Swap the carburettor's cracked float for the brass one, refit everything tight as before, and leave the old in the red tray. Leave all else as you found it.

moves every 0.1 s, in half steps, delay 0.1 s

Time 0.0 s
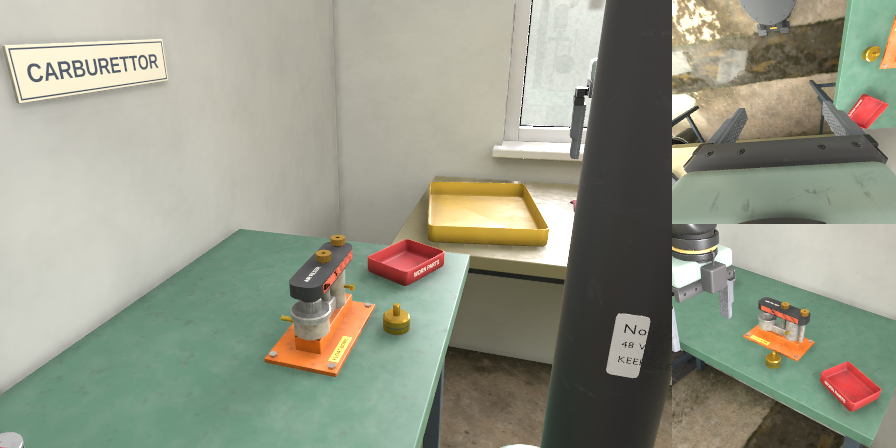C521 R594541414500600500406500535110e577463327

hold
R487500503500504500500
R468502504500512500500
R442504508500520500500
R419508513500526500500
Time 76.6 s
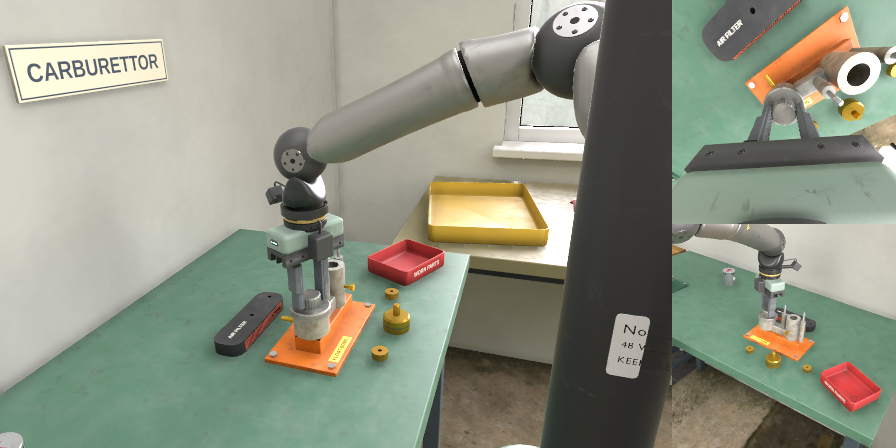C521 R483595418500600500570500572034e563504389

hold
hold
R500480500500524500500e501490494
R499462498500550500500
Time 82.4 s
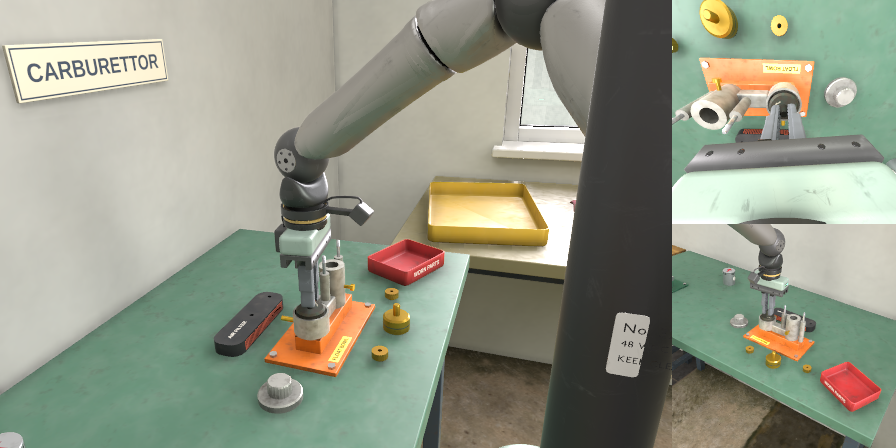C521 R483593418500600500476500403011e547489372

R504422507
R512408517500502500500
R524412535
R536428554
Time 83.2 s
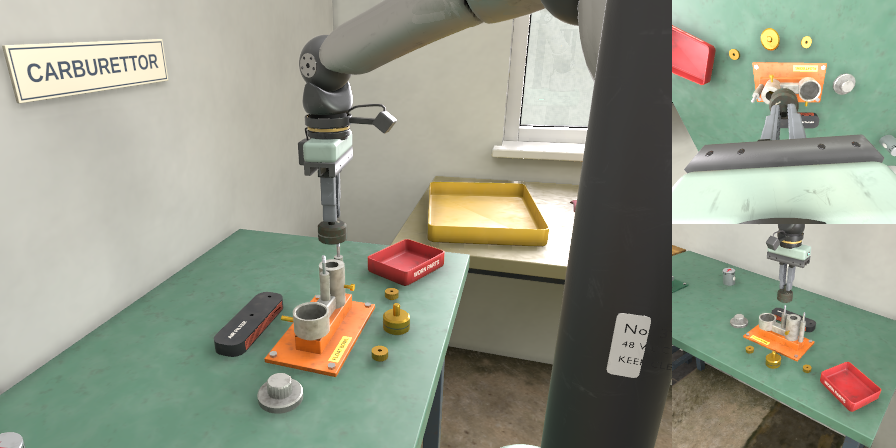C521 R494566434500600500474500403011e555485370

R557534584e518544550
R554542582500502500500
R554546580
R550550579
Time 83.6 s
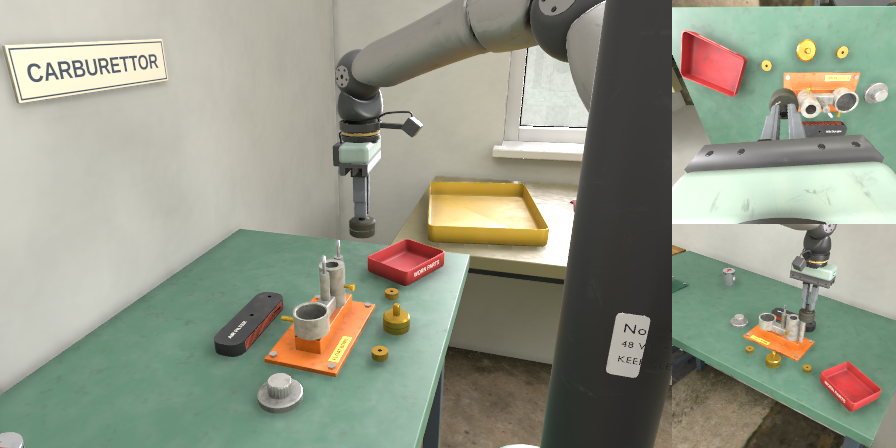C521 R507573453500600499473499404011e559495381

R549554576502502500500
R549558574
R548558570
R546558565500502500500
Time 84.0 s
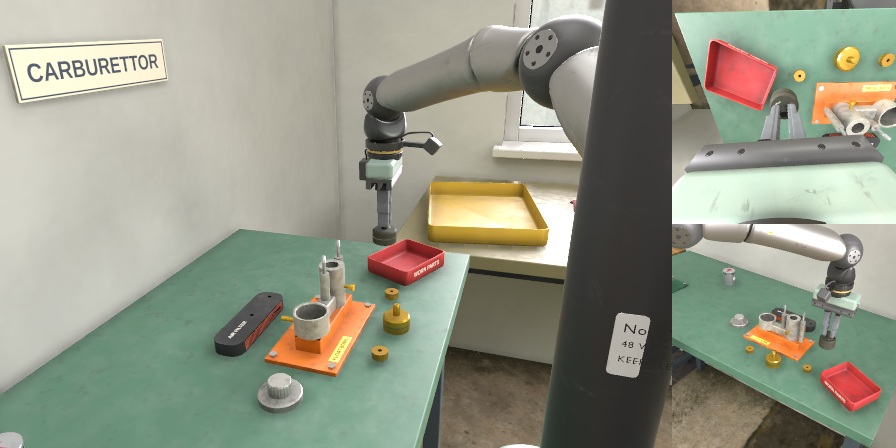C521 R519584470500600500472500404011e560509392

R535546550
R522534534
R508516516
hold
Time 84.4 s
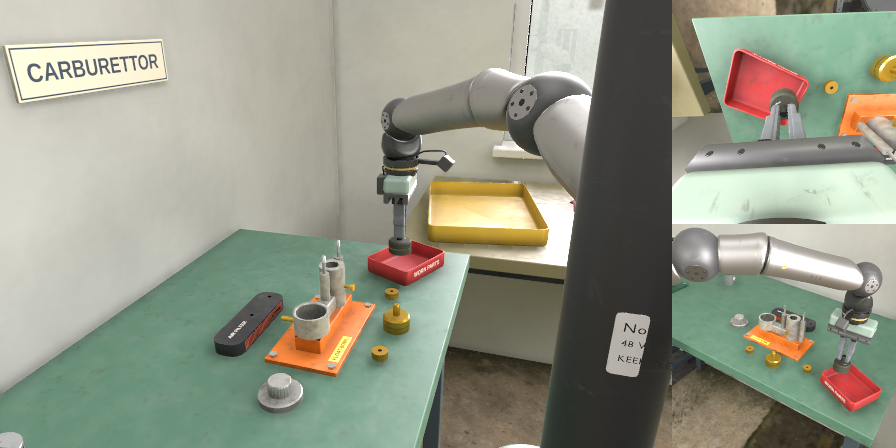C521 R527595481500600499471499404011e560523399

R500498500
hold
hold
R502506500
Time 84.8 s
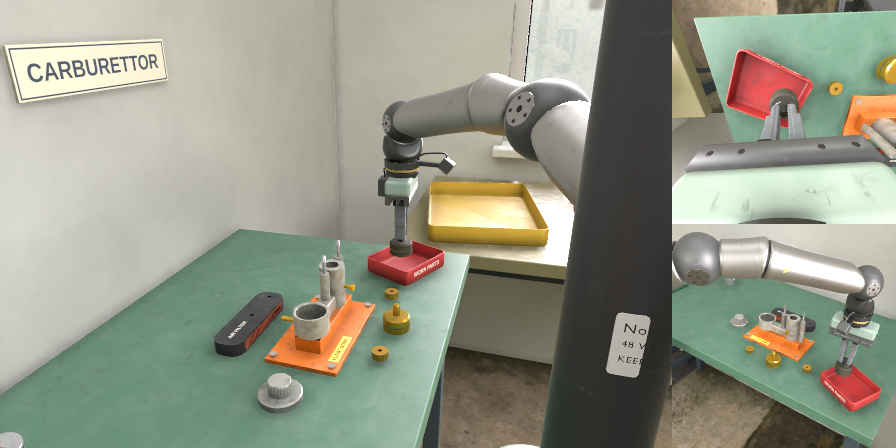C521 R527596482500600500471500404011e560524399

R504512501
R506524500
R506534500
R504538501
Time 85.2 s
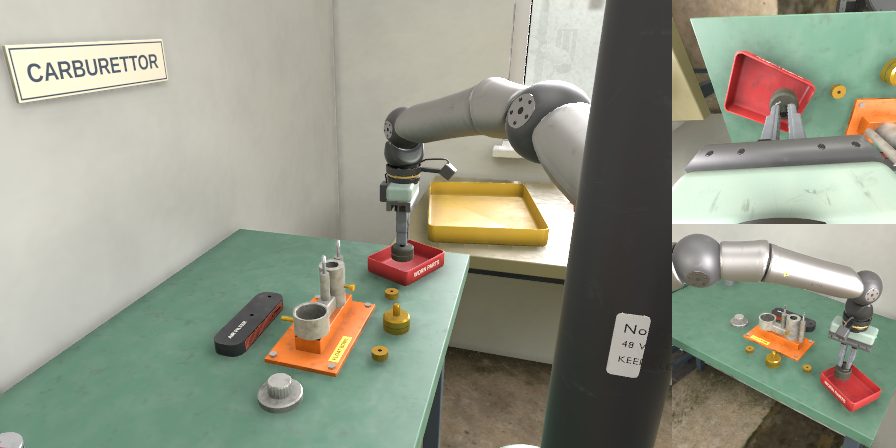C521 R528599482500600500471500404011e561524400

R502536500
R502528500
R502516500500500500511
R500506500
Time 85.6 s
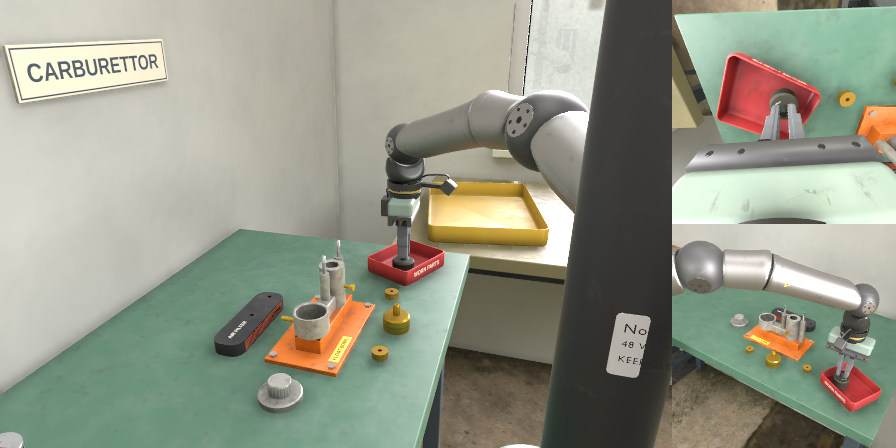C521 R528606482500600500471500404012e561527401

hold
hold
R500500500
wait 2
R500484500
R499466496
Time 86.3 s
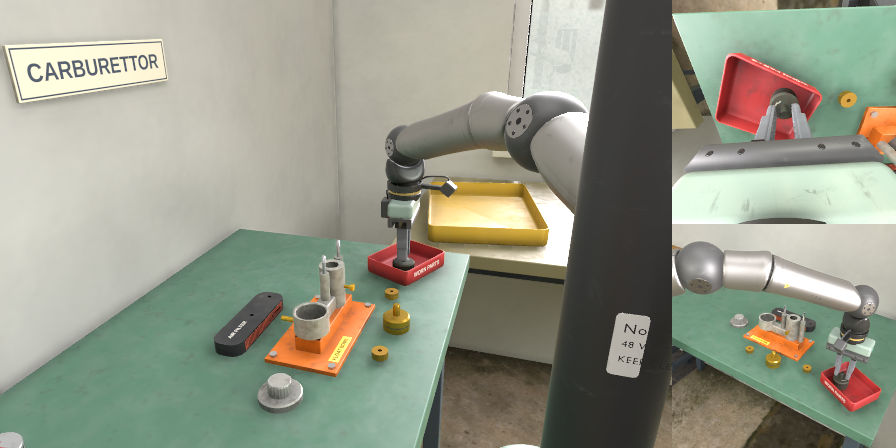C521 R528607482500600499471499404022e561528401

R497462481
R493468461
R487476435
R483486413
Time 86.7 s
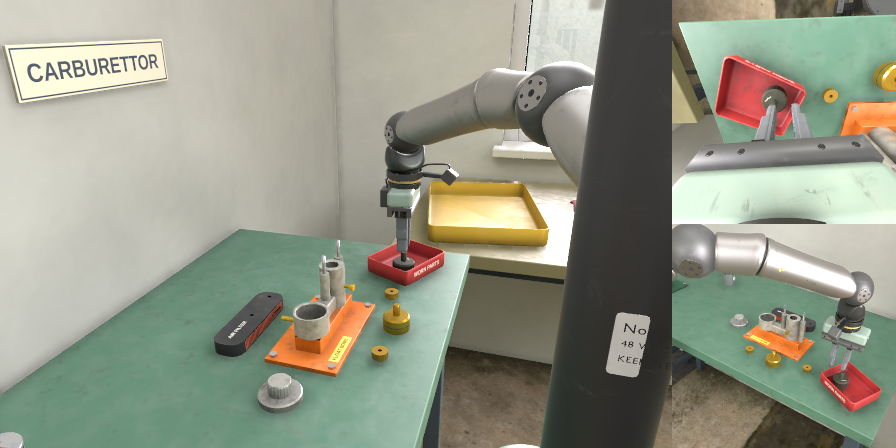C521 R527599476500600500471500404022e563519398

R481494404
R483498405500500500500
R483504405
R481508404
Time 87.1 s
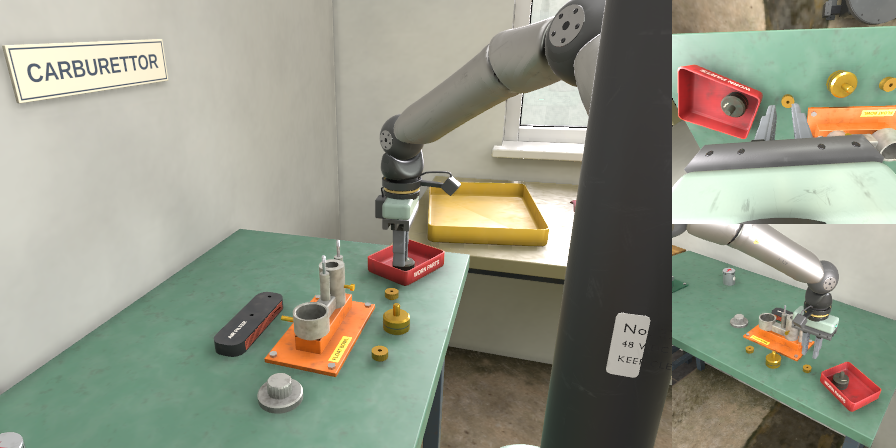C521 R523598455500600501471500404022e566501387

R482510407
R485510414
R488510433
R490510456
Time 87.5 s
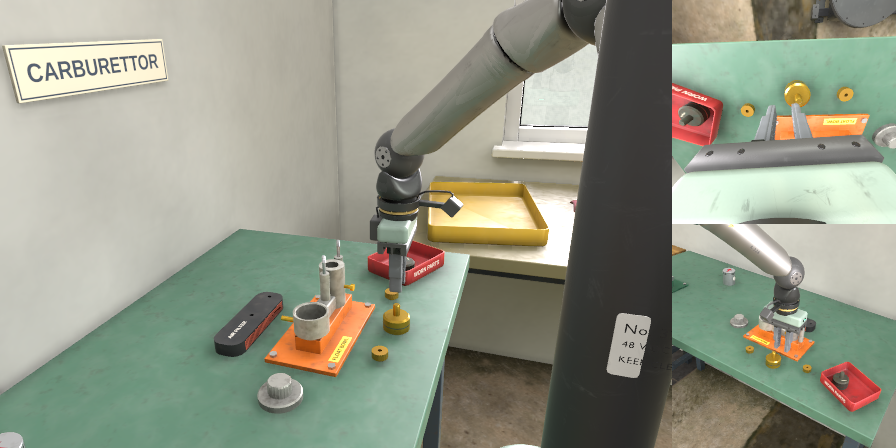C521 R519600435500600500471500404022e565490378

R497506479
hold
hold
hold
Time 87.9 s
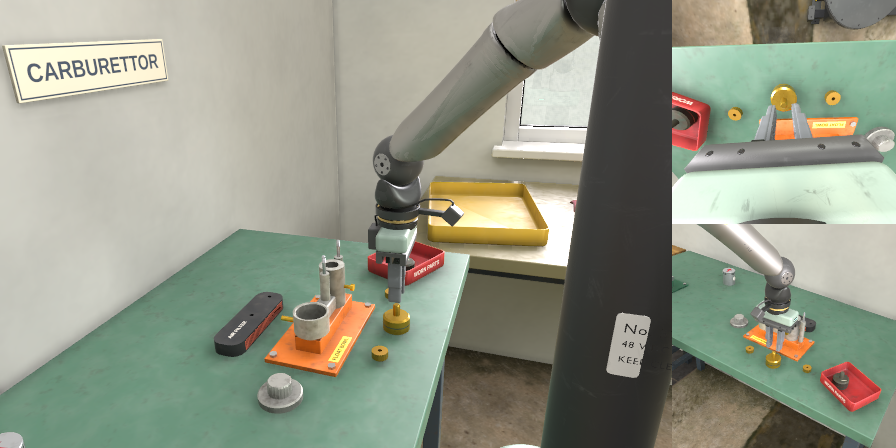C521 R519601431500600500471500404022e564488375

R500518500
R500534500e500518518
R500534502
R500522502
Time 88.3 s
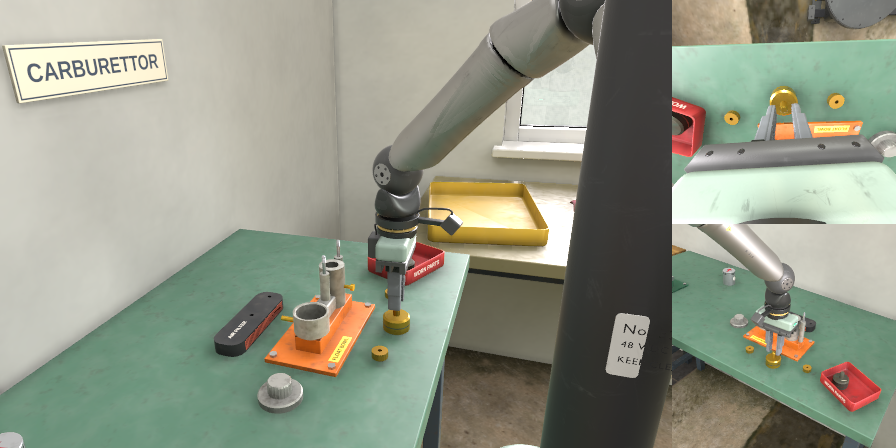C521 R519606431500600500471500404022e564490377

R500510500
hold
hold
R500500500500500500495
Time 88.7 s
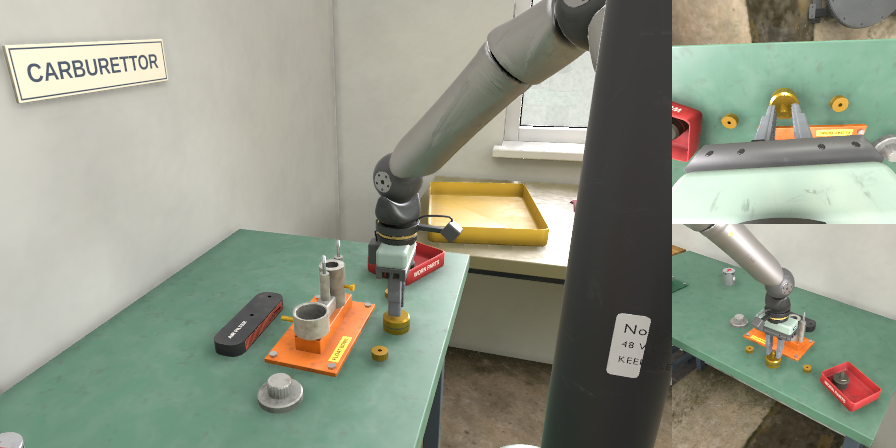C521 R519608432500600500471500404022e564491379

hold
R500500500500500500495
hold
R500500500500500500497
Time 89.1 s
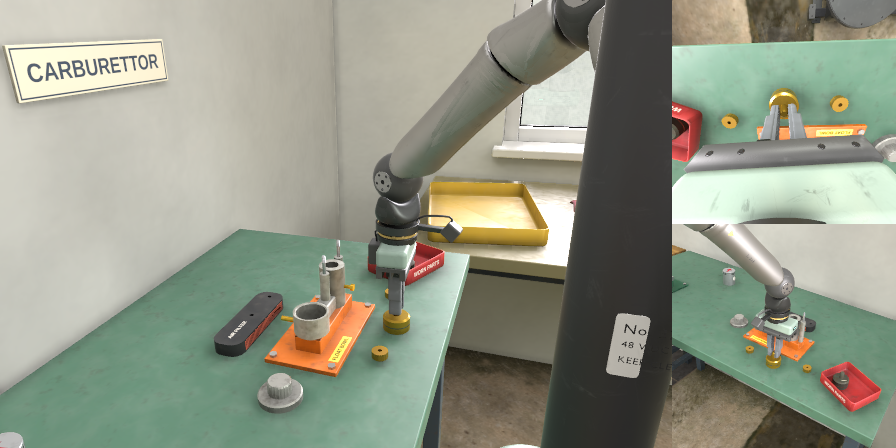C521 R519608432500600500471500404012e564491379

hold
R500500500500500500497
R500500500500500500497
R500500500500500500497
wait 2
R498478500
R495456497
R474438489
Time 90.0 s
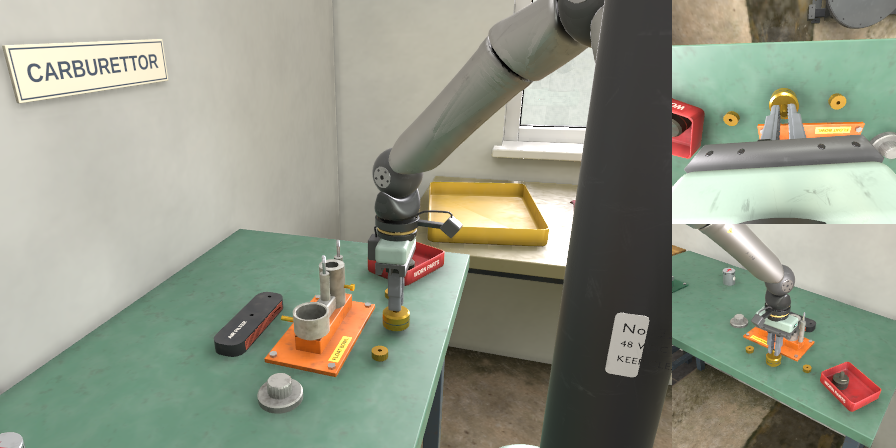C521 R518605431500600500471500404011e564490378

R449430481
R429436472
R419448467
R409462467
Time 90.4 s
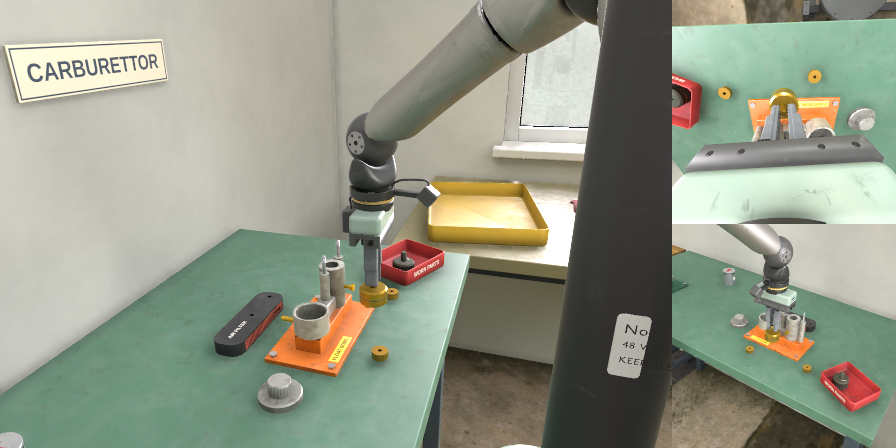C521 R506591427500600500471500404011e561485372

R408474465
R416488466
R431500472
R458510485
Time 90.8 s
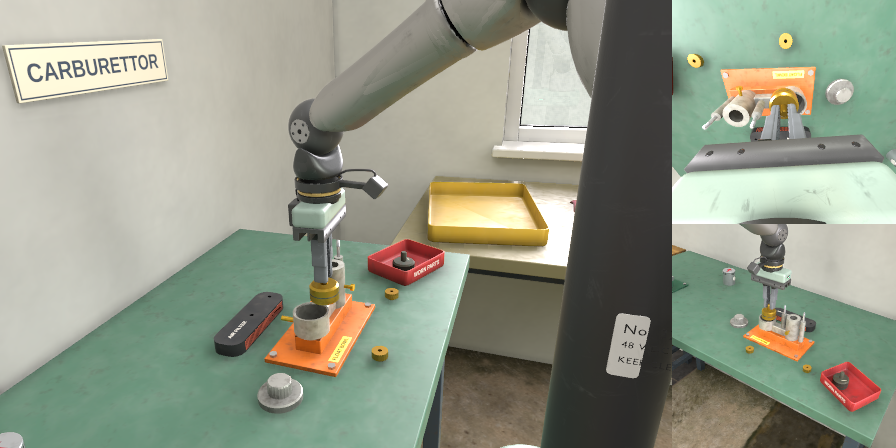C521 R487586419500600500471500404011e552485369

R483518494
hold
R500504500
hold
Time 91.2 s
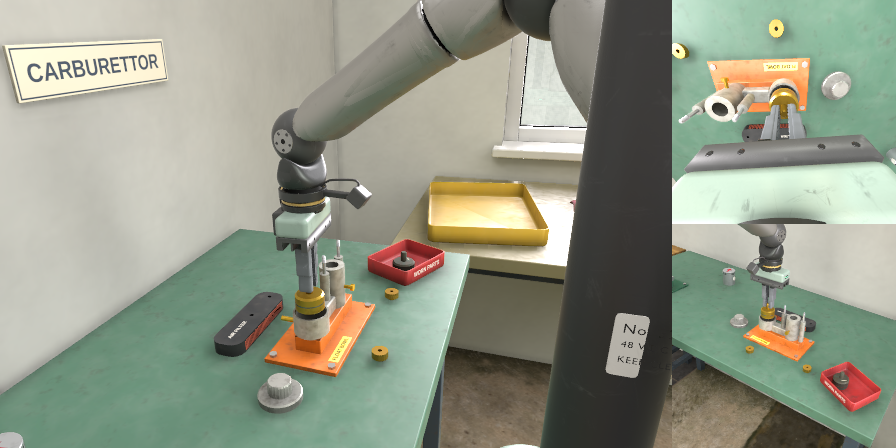C521 R483588418500600500471500404011e548488370

hold
R500502500
R500506500
R500510500
R500512500
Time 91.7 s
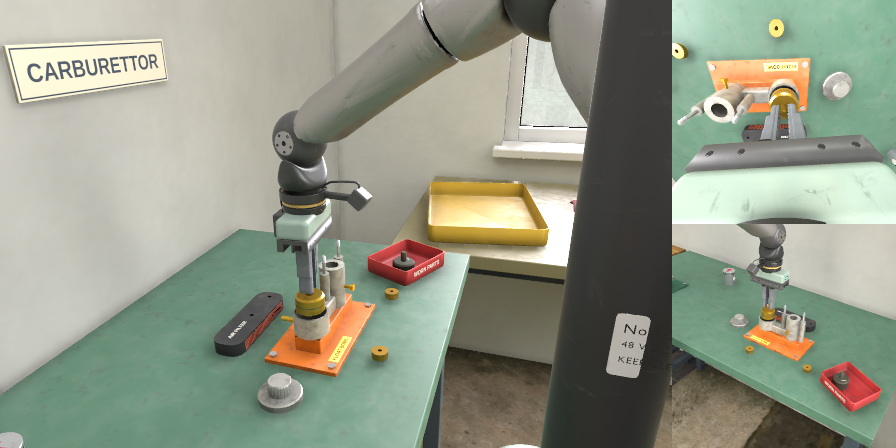C521 R483589418500600500471500404011e548488371

R500512500
R500512500
R500512500
R500512500
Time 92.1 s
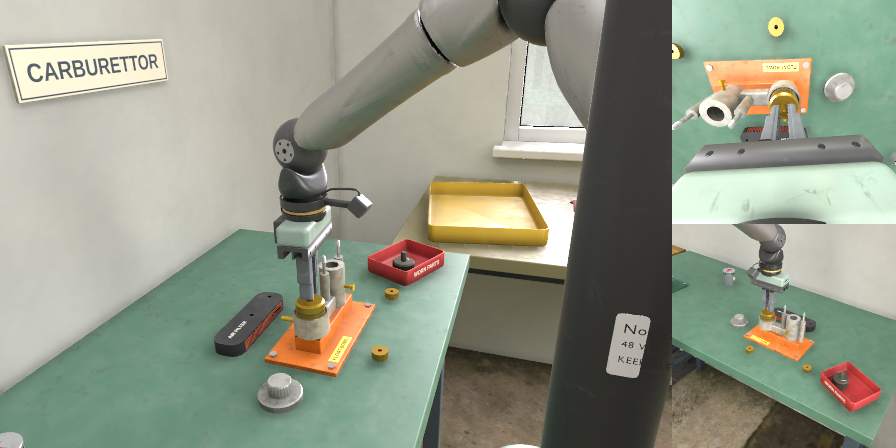C521 R483592418500600500471500404011e547489371

R500510500
R500510500
R500510500
R500512500
